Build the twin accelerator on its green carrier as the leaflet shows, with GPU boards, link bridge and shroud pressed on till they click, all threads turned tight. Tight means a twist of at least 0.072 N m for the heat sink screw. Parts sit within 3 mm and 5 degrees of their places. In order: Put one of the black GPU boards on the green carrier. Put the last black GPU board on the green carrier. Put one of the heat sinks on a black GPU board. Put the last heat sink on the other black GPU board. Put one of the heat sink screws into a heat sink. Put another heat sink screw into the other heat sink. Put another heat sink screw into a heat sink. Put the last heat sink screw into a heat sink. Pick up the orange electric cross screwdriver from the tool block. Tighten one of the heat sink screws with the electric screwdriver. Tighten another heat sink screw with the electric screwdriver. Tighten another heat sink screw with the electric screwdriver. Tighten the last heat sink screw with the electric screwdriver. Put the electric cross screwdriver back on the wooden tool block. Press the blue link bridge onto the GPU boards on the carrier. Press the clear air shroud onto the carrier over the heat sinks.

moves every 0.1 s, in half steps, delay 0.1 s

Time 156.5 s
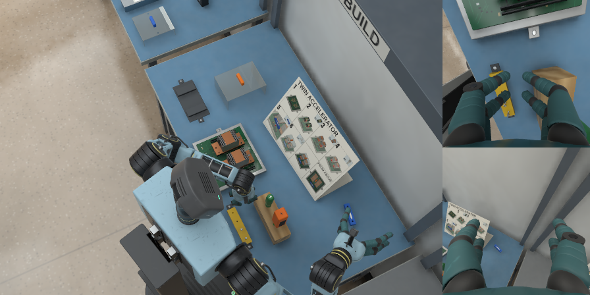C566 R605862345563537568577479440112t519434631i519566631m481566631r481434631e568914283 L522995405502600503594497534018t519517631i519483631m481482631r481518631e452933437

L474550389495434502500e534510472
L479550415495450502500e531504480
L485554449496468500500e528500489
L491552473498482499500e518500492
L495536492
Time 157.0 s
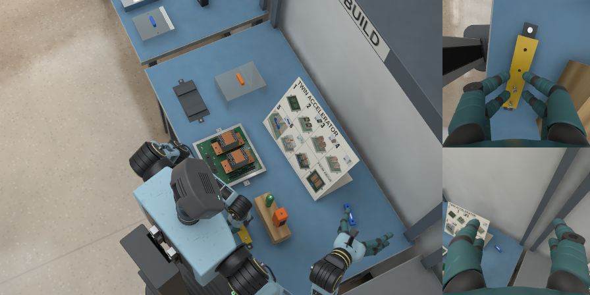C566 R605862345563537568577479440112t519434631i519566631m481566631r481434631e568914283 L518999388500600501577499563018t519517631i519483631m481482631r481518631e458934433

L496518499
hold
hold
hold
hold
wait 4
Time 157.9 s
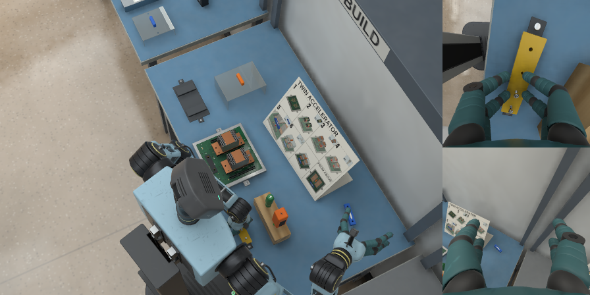C566 R605862345563537568577479440112t519434631i519566631m481566631r481434631e568914283 L518999387500600501576499565018t519517631i519483631m481482631r481518631e459935432

L498500499
hold
hold
L498500499
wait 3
L498498499t500496500i500504500m500505500r500495500
hold
Lt500496500i500504500r500495500
Lt500496500i500504500m500505500r500495500
Lt500496500i500504500m500505500r500495500
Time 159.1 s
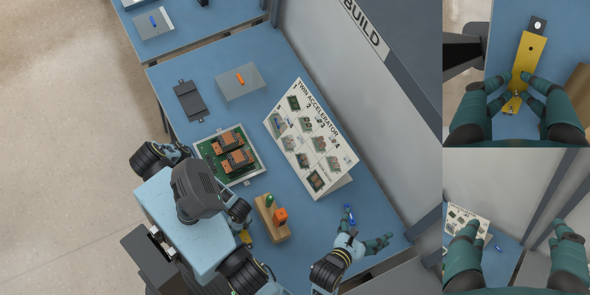C566 R605862345563537568577479440112t519434631i519566631m481566631r481434631e568914283 L518999387500600501576499565011t519513631i519487631m481487631r481513631e459935432

Lt500496500i500504500m500505500r500495500
Lt500496500i500505500m500499500r500500499
Lt500496500r500500499
Lt500496500i500505500m500499499
Lt500501500i500501500m500504499r500497500
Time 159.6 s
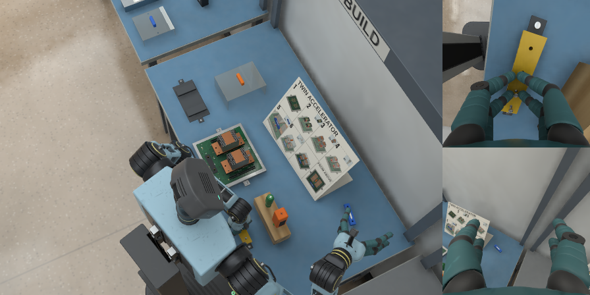C566 R605862345563537568577479440112t519434631i519566631m481566631r481434631e568914283 L518999387500600501576499565000t519507631i519492631m481488632r481511631e459935432

Lm500504499
Lt500500499i500501499m500505499r500497499
Lt500499500r500497499
hold
Lt500499500m500503499
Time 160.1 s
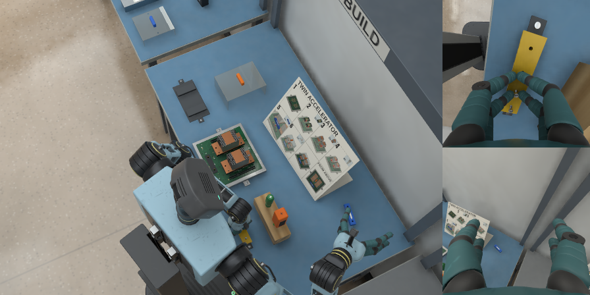C566 R605862345563537568577479440112t519434631i519566631m481566631r481434631e568914283 L518999387500600501576499565000t519507631i519493631m481489631r481511631e459935432

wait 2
L497484501
L497468503
L495444513500494500500
L489430528500488500500
L481434555500476500500
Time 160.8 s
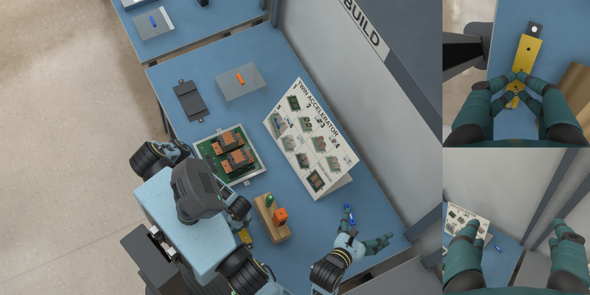C566 R605862345563537568577479440112t519434631i519566631m481566631r481434631e568914283 L518999389500600501574499567000t519507631i519493631m481489631r481511631e458933435

L472452579500464500500
L466472594499458502500
L464482600499454502500
L464488600500454500500
L464490600500454500500
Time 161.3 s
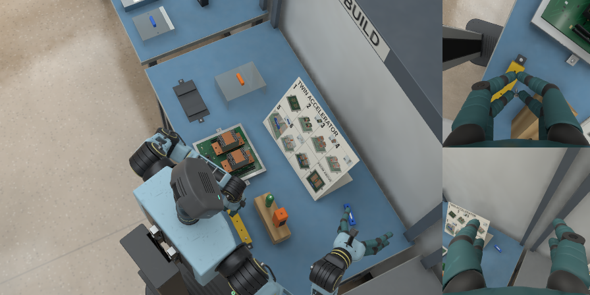C566 R605862345563537568577479440112t519434631i519566631m481566631r481434631e568914283 L512994405500600500555500583000t519507631i519493631m481489631r481511631e448930443

L464490600500454500500
L465490602500454500500
L466490600500454500500
L464490600500454500500
L464490600502454501500
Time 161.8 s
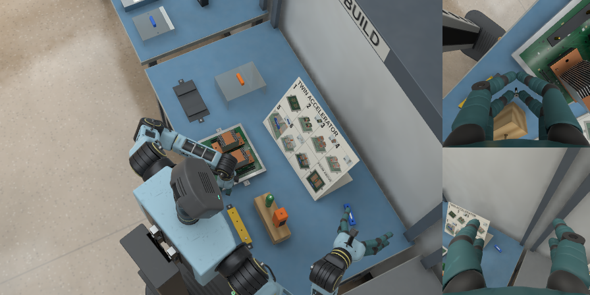C566 R605862345563537568577479440112t519434631i519566631m481566631r481434631e568914283 L505992428500600499522500598000t519507631i519493631m481489631r481511631e433922451

L464490600502454501500
L466490598502454501500
L466490600500456500500
L464490598500456500500
L464490600500454500500
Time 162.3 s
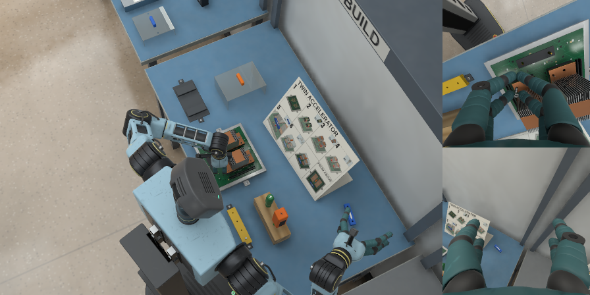C566 R605862345563537568577479440112t519434631i519566631m481566631r481434631e568914283 L498990448500600500489500599000t519507631i519493631m481489631r481511631e424914455

L464492598500454500500
L466496594500456500500
L473504575500466500500
L479512554503474499500
L487520534503484499500
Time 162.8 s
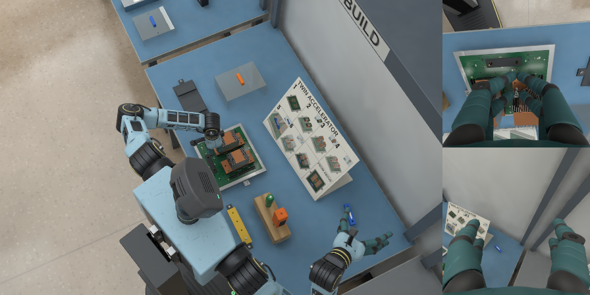C566 R605862345563537568577479440112t519434631i519566631m481566631r481434631e568914283 L492990466500600499461501592000t519507631i519493631m481489631r481511631e420909457

L490526520502490501500
L494528510
L497528503500498500500
L498520499
L499512497
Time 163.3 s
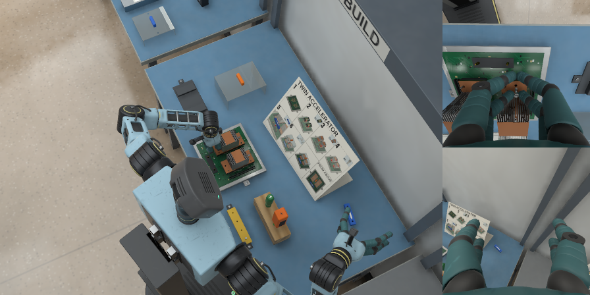C566 R605862345563537568577479440112t519434631i519566631m481566631r481434631e568914283 L491996469500600499457501590000t519507631i519493631m481489631r481511631e421911456

hold
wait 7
L498500499
L498502499
L500504500
L500504500
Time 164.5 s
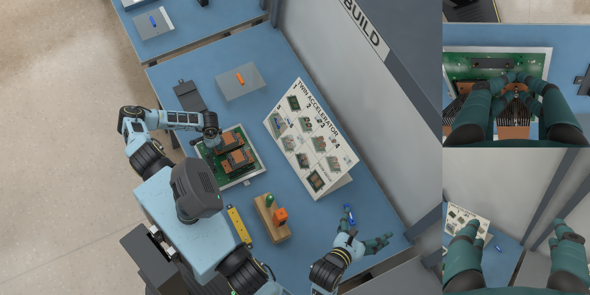C566 R605862345563537568577479440112t519434631i519566631m481566631r481434631e568914283 L490996469500600500457500590000t519507631i519493631m481489631r481511631e421911456

L502504501
L504506501
L504510501
L502512501
L498512499
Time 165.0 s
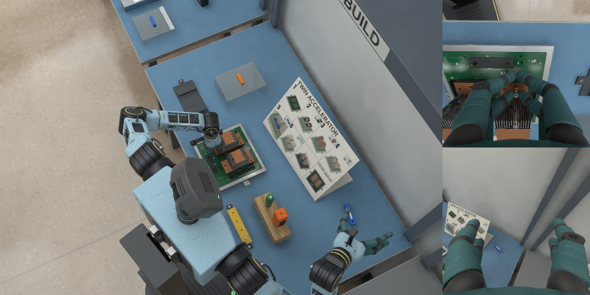C566 R605862345563537568577479440112t519434631i519566631m481566631r481434631e568914283 L491998469500600499457501590000t519507631i519493631m481489631r481511631e422913455

L496510499
hold
hold
hold
hold
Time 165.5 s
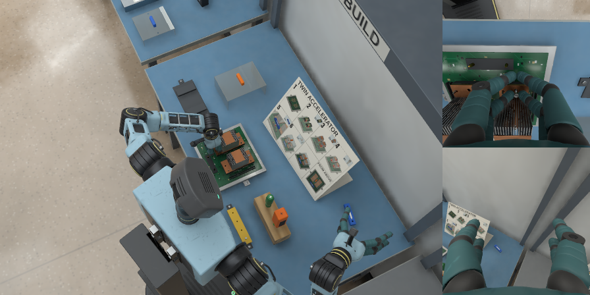C566 R605862345563537568577479440112t519434631i519566631m481566631r481434631e568914283 L491999469500600500457500590000t519507631i519493631m481489631r481511631e423913455

hold
hold
L501500498
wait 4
L498498499
hold
hold
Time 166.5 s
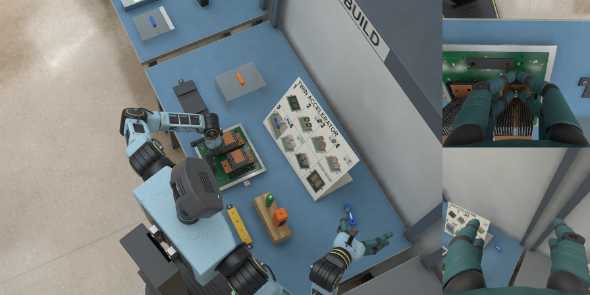C566 R605862345563537568577479440112t519434631i519566631m481566631r481434631e568914283 L491999469500600500457500590000t519507631i519493631m481489631r481511631e423913455

hold
Lt500502500i500499500m500501499r500499499
Lt500506500i500494500m500497499r500503499
Lt500509500i500490500m500494500r500506500
Lt500508500m500494500r500506500
hold
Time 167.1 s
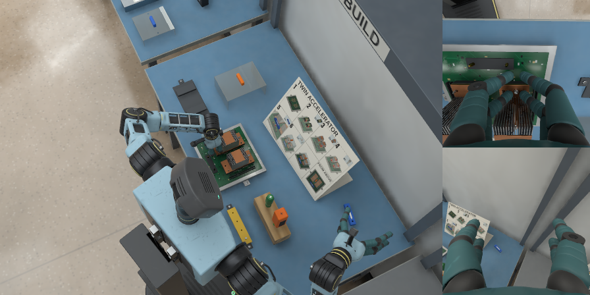C566 R605862345563537568577479440112t519434631i519566631m481566631r481434631e568914283 L491999469500600500457500590012t519514631i519486631m481486631r481515631e423913455

hold
hold
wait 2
L497486497
L495472490500502500500
L490466466500508500500
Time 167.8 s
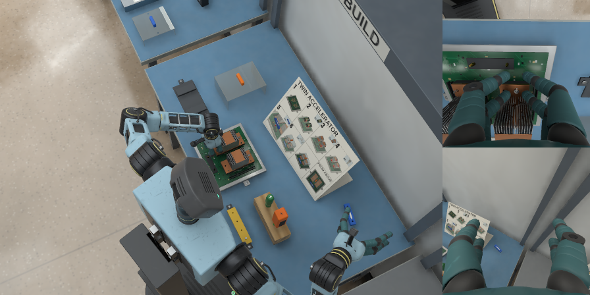C566 R605862345563537568577479440112t519434631i519566631m481566631r481434631e568914283 L491998469500600500457500590019t519517631i519483631m481482631r481518631e422912455

L484470436500514500500
L481484400500522500500
L486496376500528500500
L502506361500532500500
L521508358500534500500e525542480
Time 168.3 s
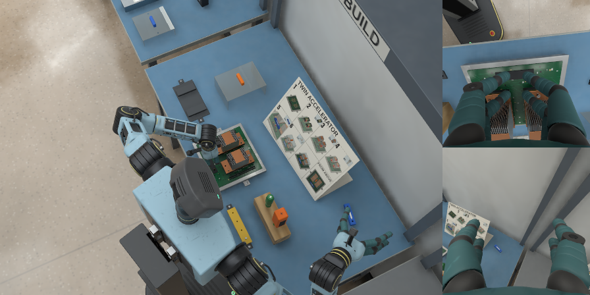C566 R605862345563537568577479440112t519434631i519566631m481566631r481434631e568914283 L489995450500600500472500596019t519517631i519483631m481482631r481518631e418912454

L538510358500534500500
L548510360500534500500
L556510361498534499500
L557510363498534499500
L561510365500532500500
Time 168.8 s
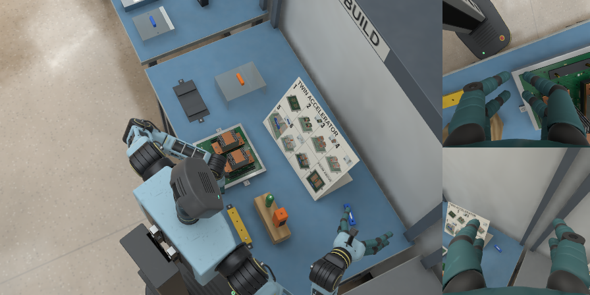C566 R605862345563537568577479440112t519434631i519566631m481566631r481434631e568914283 L498997423500600500494500600019t519517631i519483631m481482631r481518631e426922449

L563510366500532500500
L565508366500532500500
L565508366500532500500e605536444
L562508367498532499500e618518456
L562510374499532497500e629500466
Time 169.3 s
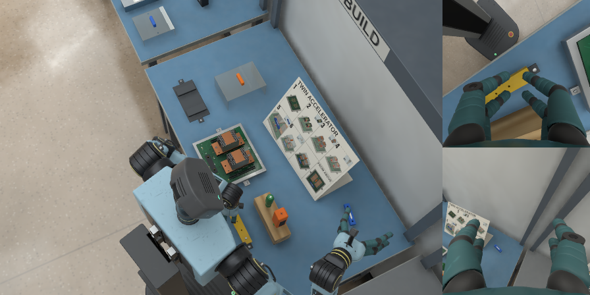C566 R605862345564537568577479440112t519434631i519566631m481566631r481434631e568914283 L513999393500600501519500598019t519517631i519483631m481482631r481518631e450935434

L549518395498526499500e613492469
L537528420500520500500e585494464
L521540452498512499500e549498467
L510544474498508499500e528500479
L501532492e514498492
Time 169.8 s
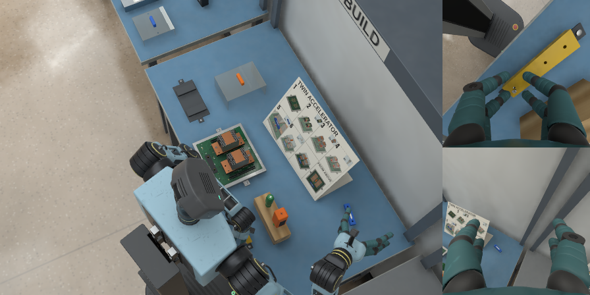C566 R605862345563537568577479440112t519434631i519566631m481566631r481434631e568914283 L521999376500600501533499594019t519517631i519483631m481482631r481518631e467934427

hold
L497506501
hold
hold
hold
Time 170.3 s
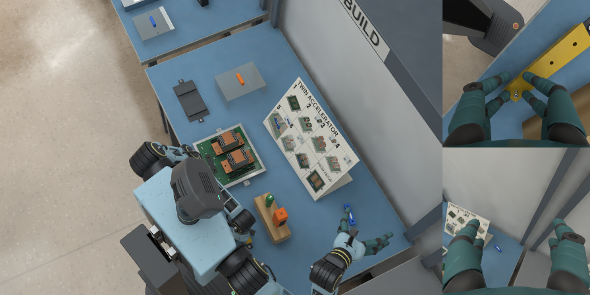C566 R605862345563537568577479440112t519434631i519566631m481566631r481434631e568914283 L521999376500600500534500594019t519517631i519483631m481482631r481518631e467934427

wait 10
Lt500495500i500505500m500505500r500495500
hold
Lr500495500
Lt500495500i500505500m500505500r500495500
Li500505500m500505500r500495500
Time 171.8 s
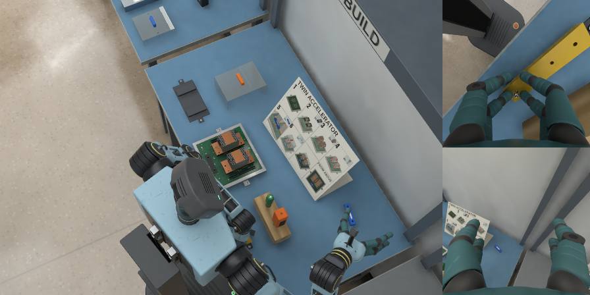C566 R605862345563537568577479440112t519434631i519566631m481566631r481434631e568914283 L521999376500600500534500594008t519512631i519488631m481487631r481512631e467934427

Lt500495500i500505500m500505500r500495500
Lt500495500i500505500m500499500r500500499
Lt500495500i500505500m500499499r500500499
Lt500500499i500501500m500504499r500496499
Lt500501499i500500499
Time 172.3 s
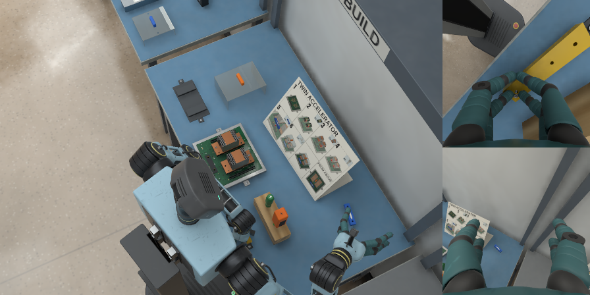C566 R605862345563537568577479440112t519434631i519566631m481566631r481434631e568914283 L521999376500600500534500594000t519506631i519493632m481488631r481511631e467934427

Lt500500499i500501499m500505499r500495499
Lt500499500m500505499r500495499
hold
hold
hold
R498500499t500506500i500494500m500494500r500506500 L497484501
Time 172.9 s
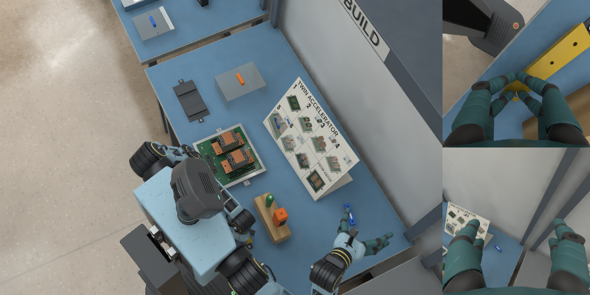C566 R605862345563537568577479440112t519434631i519566631m481566631r481434631e568914283 L521999376500600500534500594000t519507631i519492631m481489632r481511632e467934427

R500500500t500512500i500488500m500488500r500512500 L497468507501498498500
Rt500512500 L490454531501490498500
Rt500511500i500489500m500489500r500511500 L481450561500482500500
Rt500511500i500489500m500489500r500511500 L471456592500472500500
Rt500511500i500489500m500489500r500511500 L465468613500464500500
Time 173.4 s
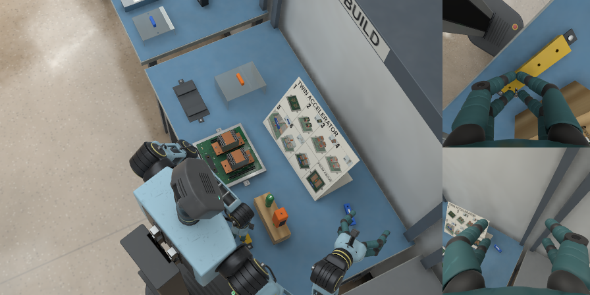C566 R606862345563537568577479440084t519451631i519551632m481551632r481449632e568914283 L519999384501600500526500597000t519507631i519492631m481489632r481511632e462932435

Rt500511500i500489500m500489500r500511500 L462476625500460500500
Rt500504500i500491500m500491500r500509500 L460480630500458500500
Rt500504500i500496500m500496500r500504500 L460480630502458501500
Rt500500499i500501500m500501500r500499500 L460480630502458501500
Rt500507499i500491499m500491499r500509499 L460480630502460501500
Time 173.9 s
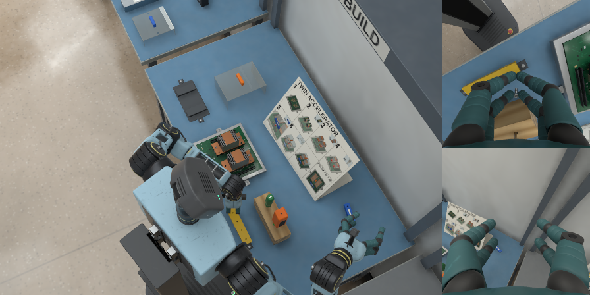C566 R605862345563537568577479440063t519461631i519540632m481540632r481460632e568914283 L511996410501600500496500600000t519507631i519492631m481489632r481511632e446925448

Rt500501500i500498500m500498500r500502500 L460480630500460500500
Rt500508500i500488499m500488499r500512499 L460482630500460500500e436446544
Rt500498500i500502500m500502500r500498500 L461482629500460500500
Rt500498500 L465486619502462501500
Ri500505500m500505500r500495500 L469492602502468501500
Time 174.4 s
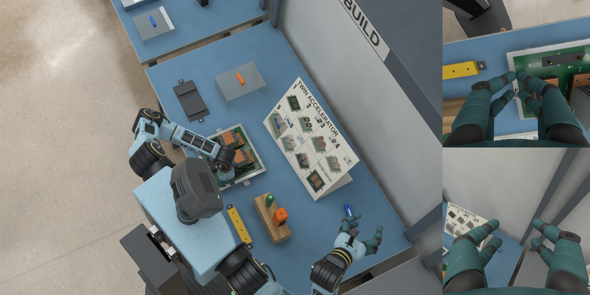C566 R605862345563537568577479440056t519464631i519536631m481536631r481464631e568914283 L503992437500600500468500595000t519507631i519492631m481489632r481511632e433915457

L476502574500476500500
L483510549500484500500
L489520528
L493524512
L496520505
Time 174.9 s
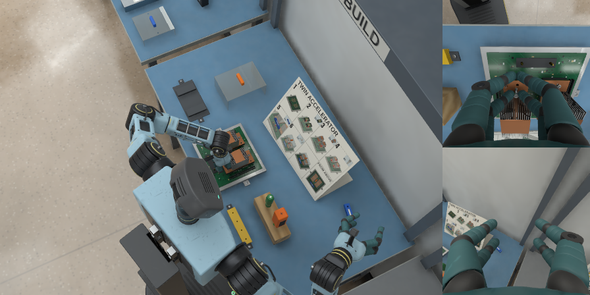C566 R605862345563537568577479440059t519462631i519538631m481538631r481462631e568914283 L500995448500600500457500590000t519507631i519492631m481489632r481511632e429912458

hold
hold
hold
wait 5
R494498498 L499498497
hold
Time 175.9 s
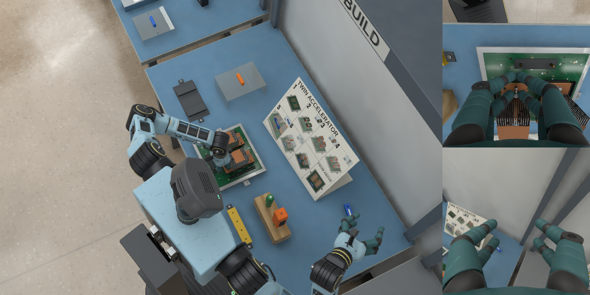C566 R605862345563537568577479440059t519462631i519538631m481538631r481462631e568914283 L500996448500600500457500590000t519507631i519492631m481489632r481511632e429913458

hold
hold
L500500500
hold
hold
hold
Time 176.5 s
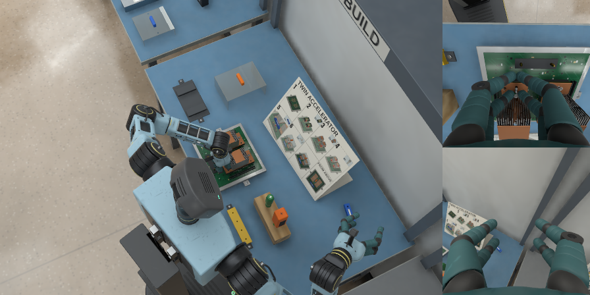C566 R605862345563537568577479440059t519462631i519538631m481538631r481462631e568914283 L500996448500600500457500590000t519507631i519492631m481489632r481511632e430913457

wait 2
L496500499
L496504499
L498506499
L500506500
L502506501
L501506503
L501510503
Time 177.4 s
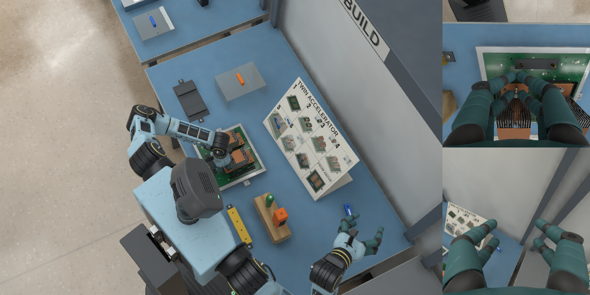C566 R605862345563537568577479440059t519462631i519538631m481538631r481462631e568914283 L500997448500600500457500590000t519507631i519492631m481489632r481511632e430913457

L499512502
L498514499
L498510499
L498506499
hold
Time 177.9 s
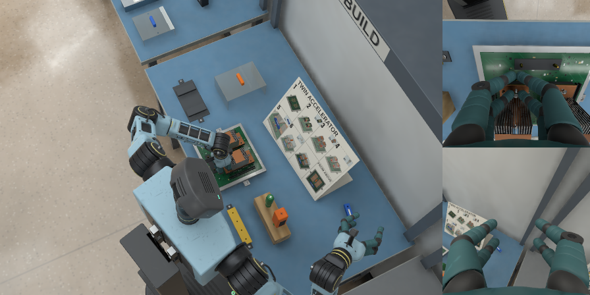C566 R605862345563537568577479440059t519462631i519538631m481538631r481462631e568914283 L501999448500600500457500590000t519507631i519492631m481489632r481511632e431914457

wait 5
Lt500501500m500503499r500496499
Lt500504500i500496500m500499499r500501499
Lt500509500i500492500m500495499r500505499
Lt500509500i500490500m500494499r500507499
hold
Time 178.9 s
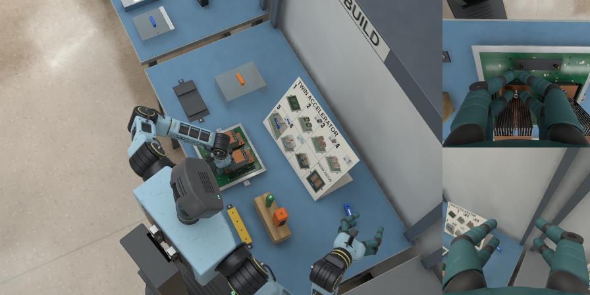C566 R605862345563537568577479440059t519462631i519538631m481538631r481462631e568914283 L501999448500600500457500590012t519515631i519486631m481486631r481514631e431914457

Li500496500
hold
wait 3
R499510504496496500500 L498486499
R499522508492492503500 L498470499
R500542517485486505500 L497444501500502500500
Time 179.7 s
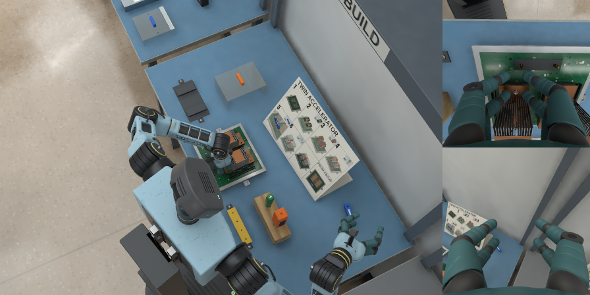C566 R605862345563537568577478440059t519462631i519538631m481538631r481462631e568914283 L501999448500600500457500590019t519517631i519483631m481483631r481518631e431914457

R497558525480480507500 L497422507499508502500
R490580537472472511500 L494406526496530509500
R479598548465466514500 L493404547495552518500
R465612557459462516500e489504489 L490418565496572522500
R450618562457460516500e494498489 L489434573496582526500
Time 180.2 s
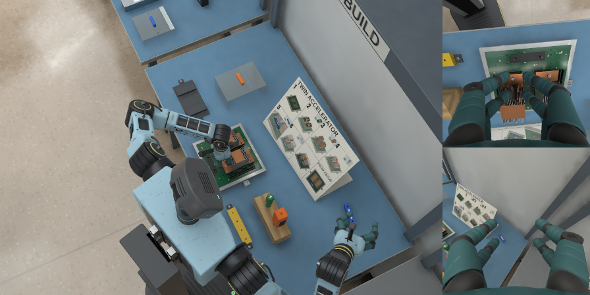C566 R604876351550551570586475456059t519462631i519538631m481538631r481462631e565916282 L500984452497600500470499595019t519517631i519483631m481483631r481518631e429908460

R439620564456460515500e501490492 L488446575500586528500
R430618565456462513500e511482494 L488450575502588529500
R423618560456462513500e520476499 L488452575506588528500
R416616556456464513500e526478510 L488452575511588528500
R409614546456466513500e528482522 L488452575514588525500
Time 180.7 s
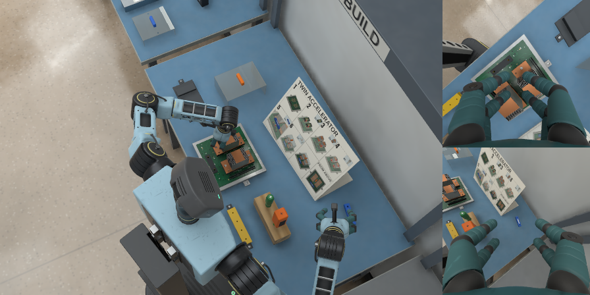C566 R590904366523578558597476493059t519462631i519538631m481538631r481462631e567913280 L498971469478597509536500593019t519517631i519483631m481483631r481518631e435901465

R405612540455468511500e536476529 L486452574517588524500
R404614538455468511500e534490545 L486454574520588521500
R408616537454468508500e536496563 L485454573523588518500
R416620545454468508500e533504586 L485454573524588516500
R425622550452470507500e531508602 L483452573525586512500
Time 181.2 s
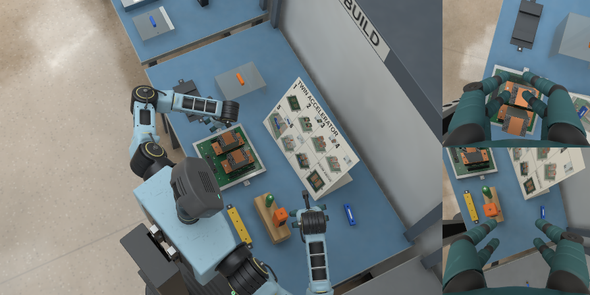C566 R571929375506594533597486522059t519462631i519538631m481538631r481462631e574912291 L495961486478591536584499554019t519517631i519482631m481483631r481518631e431894467

R436616550455472506500e525508608 L483452573527586508500
R443604547458476503500e519502606 L482454574528586504500
R454580536468482500500e511500588 L482452574529588503500
R467558526478488500500e506496567 L481454572529586498500
R480532514487492499500e505496538 L483456566526580495500
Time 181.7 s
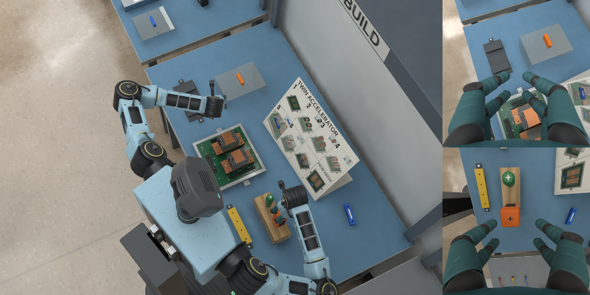C566 R559950383500600505592498540059t519462631i519538631m481538631r481462631e577913308 L493953501500582557600499500019t519517631i519482631m481483631r481518631e419886465

L484460558522572493500
L487466544518558492500
L490474532514544492500
L495484519
L496492509503512497500
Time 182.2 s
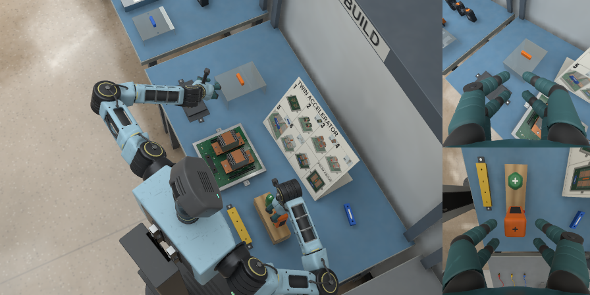C566 R557954385500600499590500543059t519462631i519538631m481538631r481462631e577912313 L490945513534572561587500451019t519517631i519482631m481483631r481518631e404876458

hold
hold
hold
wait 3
L501498496
R501500496 L502498494
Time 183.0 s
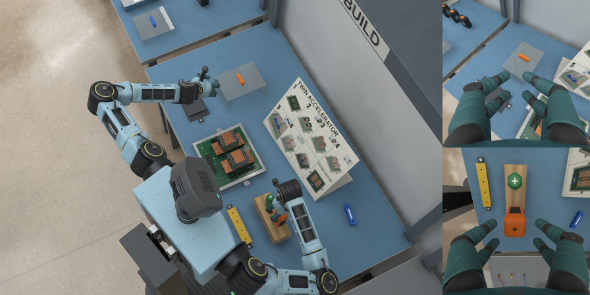C566 R557954385500600500590500543059t519462631i519538631m481538631r481462631e577912313 L490944514536571560586499449019t519517631i519482631m481483631r481518631e403875458

hold
R502500494
R501500496
hold
hold
R498516495503502499500t500503500i500496500m500496500r500504500
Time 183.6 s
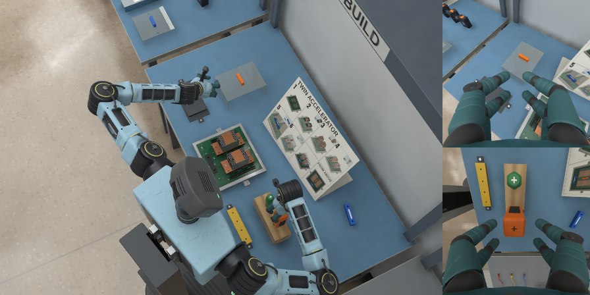C566 R557954385500600500590500543059t519462631i519538631m481538631r481462631e577912313 L490944514536571560586499449019t519517631i519482631m481483631r481518631e403875458

R495532492t500507499i500489499m500489499r500511499
R495554492t500503500i500495500m500495500r500505500
R496568494500502500500t500499500i500502500m500502500r500498500
R500578496i500505500m500505500
R500578496i500504500m500504500r500496500
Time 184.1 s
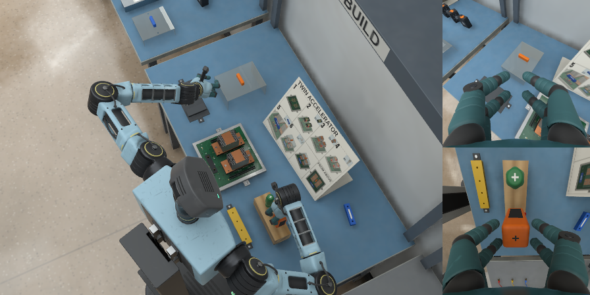C566 R557965385500600500591500542053t519465631i519534631m481534631r481466631e576915311 L490944514536571560586499449019t519517631i519482631m481483631r481518631e403875458

R500572496
R499562497
R499540497
R499520497
R500506496
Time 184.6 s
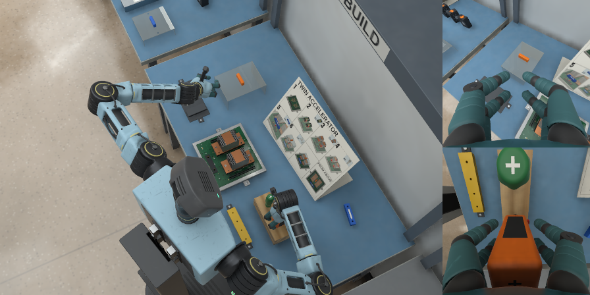C566 R557976385500600500591500542055t519464631i519536631m481536631r481464631e574917310 L490944514536571560586499449019t519517631i519482631m481483631r481518631e403875458

Rt500505500i500495500m500495500r500505500
hold
Rt500505500i500495500m500495500r500505500
Rt500505500i500495500m500495500r500505500
Rt500505500i500495500m500495500r500505500
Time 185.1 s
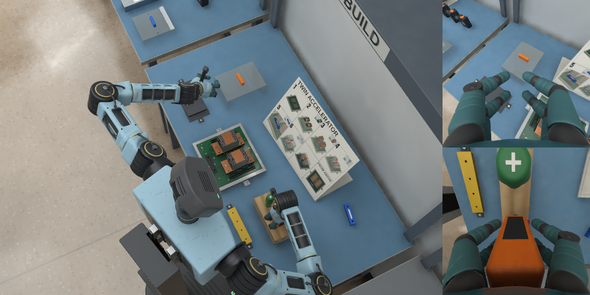C566 R557977385500600500591500542044t519470631i519531631m481531631r481469631e573917310 L490944514536571560586499449019t519517631i519482631m481483631r481518631e403875458

Rt500505500i500495500m500495500r500505500
Rt500499500i500495500m500495500r500505500
Ri500499500m500495500r500501500
Rt500507499i500490498m500491498r500510498
Rt500521494i500471489m500472489r500530489
Rt500532487i500457477m500458476r500545476
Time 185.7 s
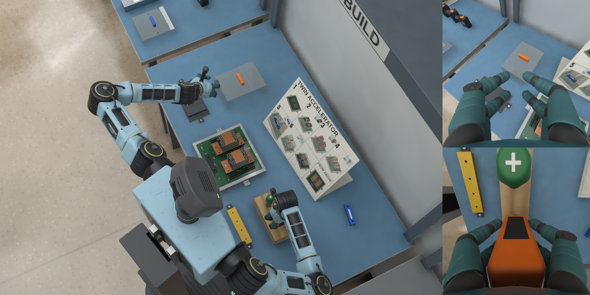C566 R557977385500600500591500542038t519473631i519527631m481525631r481473631e573917310 L490944514536571560586499449019t519517631i519482631m481483631r481518631e403875458

Rt500525491i500463483m500464483r500536483
Rm500465483r500534484
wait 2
R499490497
R499478497
R499456497
R499434497
